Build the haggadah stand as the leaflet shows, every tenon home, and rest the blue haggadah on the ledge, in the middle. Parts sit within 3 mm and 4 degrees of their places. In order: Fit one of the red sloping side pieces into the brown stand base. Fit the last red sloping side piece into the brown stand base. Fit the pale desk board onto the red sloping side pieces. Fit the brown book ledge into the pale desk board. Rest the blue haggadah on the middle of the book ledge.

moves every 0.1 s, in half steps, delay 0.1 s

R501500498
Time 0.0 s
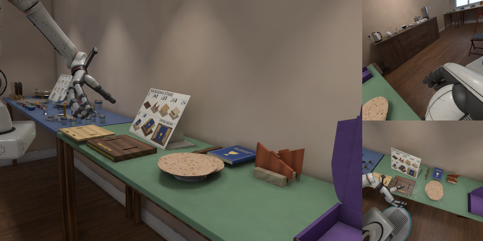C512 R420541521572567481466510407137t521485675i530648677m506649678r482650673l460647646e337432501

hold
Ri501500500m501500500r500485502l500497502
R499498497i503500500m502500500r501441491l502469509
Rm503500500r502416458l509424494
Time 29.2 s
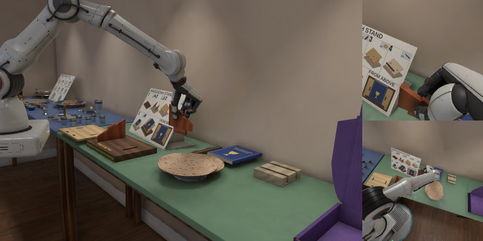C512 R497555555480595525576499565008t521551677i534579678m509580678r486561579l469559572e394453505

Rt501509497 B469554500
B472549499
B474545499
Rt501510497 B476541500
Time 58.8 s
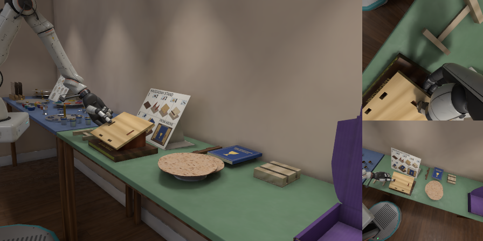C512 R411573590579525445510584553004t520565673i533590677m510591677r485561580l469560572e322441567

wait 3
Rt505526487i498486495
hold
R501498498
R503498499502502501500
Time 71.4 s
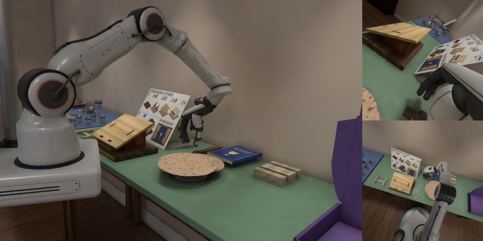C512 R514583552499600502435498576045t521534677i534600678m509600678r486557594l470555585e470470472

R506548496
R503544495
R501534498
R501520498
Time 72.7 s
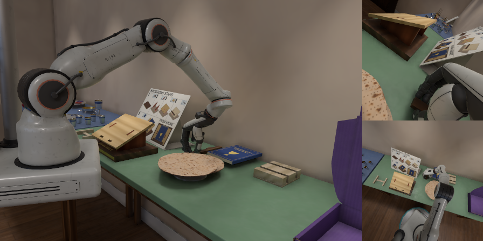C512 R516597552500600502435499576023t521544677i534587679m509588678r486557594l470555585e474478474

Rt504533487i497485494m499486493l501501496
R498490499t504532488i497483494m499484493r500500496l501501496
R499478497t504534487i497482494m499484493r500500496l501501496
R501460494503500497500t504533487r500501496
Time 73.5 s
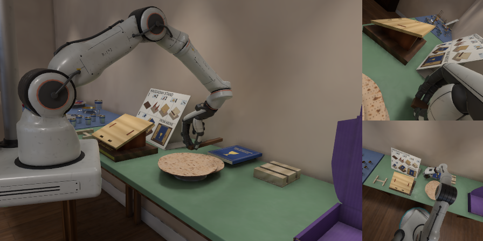C512 R518585549505600506433499574018t521548676i533586678m509587677r486558585l470558577e470468470

R525400421518478462500t503528490i498485495r500501497l500501497
R528400416518476456500t503527490m500487494r499501497
R532404416515476454500r499502498l500501498
R540418413510478454500r499502499
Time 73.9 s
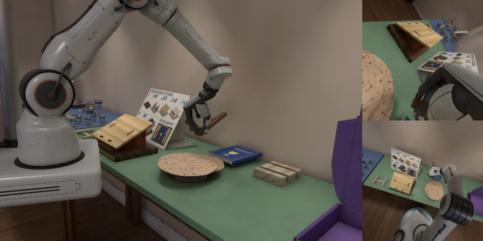C512 R525563534531592522424510564018t521548676i533586678m509587677r486559581l469559573e457448454

R551434409507480452500t503526491r500502499
R564460404501480454500
R575484400498482457500
R584502400494484460500
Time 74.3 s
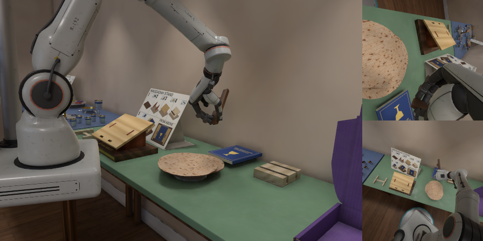C512 R537548515557575535422534552018t521547676i534586678m509587677r486561580l469560572e445438441

R588510402492484461500
R591514399487484461500t503525491i498487496m499488495
R591514399485484462500
R592514402483484461500
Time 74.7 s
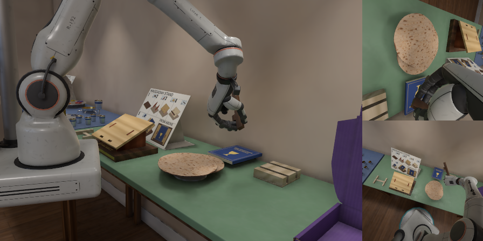C512 R555548497570559540428556542018t521547676i534586678m509587677r486561580l469560572e448439435

R593520404480482462500
R593532418477478463500
R590548438474474466500
R589572464473468468500
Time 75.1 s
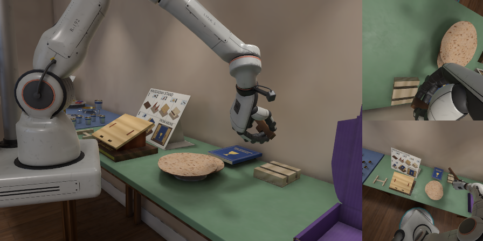C512 R578552474578542546445581520018t521547676i534586678m509587677r486561580l469560572e457443431

R587588488473466472500
R580596504472466474500
R567588511476468476500
R549568509482476481500
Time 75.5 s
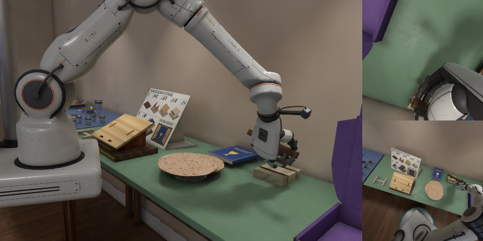C512 R597570471573536559463592490018t521547676i534586678m509587677r486561580l469560572e475456432

R531544505488486488500
R512520503
R503506503498500499500
R499500502
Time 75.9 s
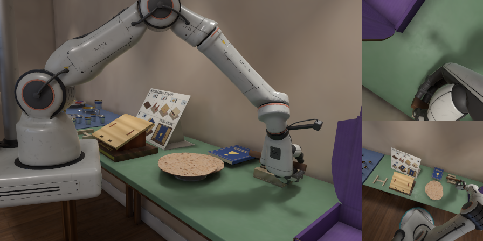C512 R604580472568535565474594477018t521547676i534586678m509587677r486561580l469560572e483465433

hold
hold
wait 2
R497498501
hold
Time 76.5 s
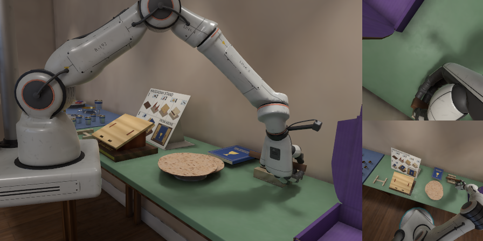C512 R604581473568535564474594477018t521547676i534586678m509587677r486561580l469560572e483466434

hold
hold
R498504499502502501500
R498512499502504501500
R497518501502506501500
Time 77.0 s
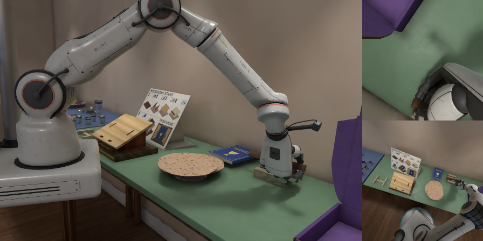C512 R604581473568535564474594477018t521547676i534586678m509587677r486561580l469560572e483466434

R497520501504506502500
R498518499
R499516497t504524491m499487494
R498510499
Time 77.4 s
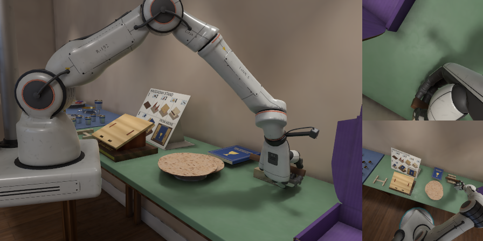C512 R604586473570534562472594480018t521547676i534586678m509587677r486561580l469560572e484468434

R498506499
R498502499t504526491i498486495m499487494
Rt504527491m499486494
hold
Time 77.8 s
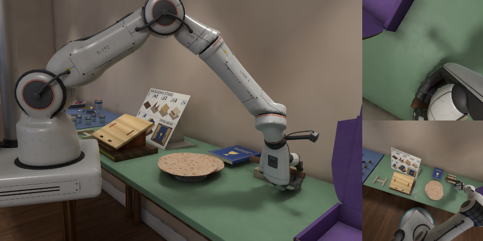C512 R605588473570534562472594480018t521547676i534586678m509587677r486561580l469560572e485469434

hold
Rt502514496i498493498m499493497
Rt500500499i500501500m500499500
Rt500499500m500501500
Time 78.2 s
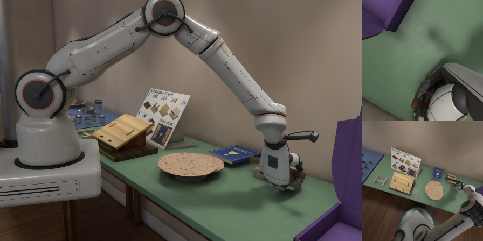C512 R605588473570534562472594480019t521547676i534586678m509587677r486561580l469560572e485469434

Rt500499500i500502500m500502500
Rt501499500i500502500m500502500
Rt501498500i500503500m500503500
Rt501492500i500509500m500509500r500500504l501497503
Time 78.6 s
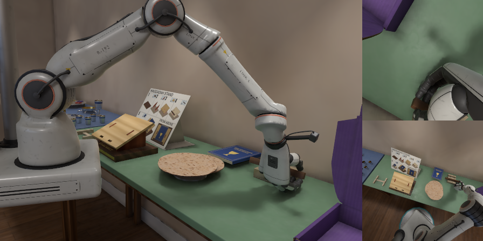C512 R605588473570534562472594480024t521544676i534589678m509590678r486561580l469560572e485469434

Rt500492500r500498505l500498504
Rt500493500i500507500r500497510l501497508
Rl500500505
Rm500504500r500500505l501499503
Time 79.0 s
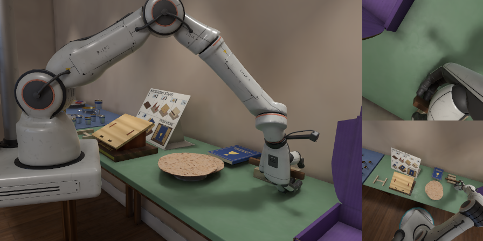C512 R605587473570535562472594480040t521536676i534597678m509596677r486558587l469556579e485469434

Rt500499501m500504501r500500503l500500502
Rr500500503l501500502
Rm500504501l501500502
R495502497r500499502l501500502
R490500493m500504500l500500502
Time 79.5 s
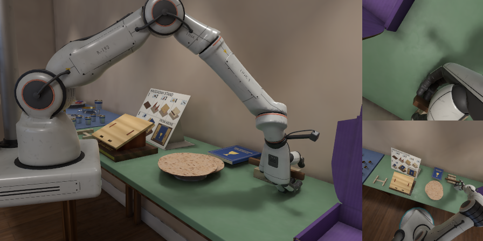C512 R605587473570535562472594480042t521535677i534598678m509597678r486558592l470556582e485469434

R482494487l500499502
R473488478
R469482477504506502500
R468476483508518506500m500498500
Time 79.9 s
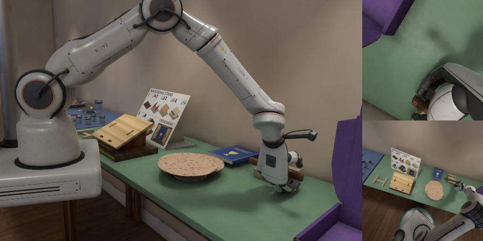C512 R601586470570535562472594480044t521535677i534598678m509601678r486557594l470555584e483466433

R470474493516530514500m500497500
R474470503521542521500
R477468511524552524500
R479466517528558526500
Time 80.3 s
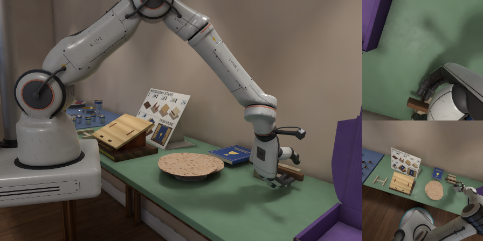C512 R596581468579536550460592497043t521535677i534598678m509599678r486557594l470555584e477459433

R481468518530558525500
R483466517530558525500
R483464517530558525500
R486464516530558525500
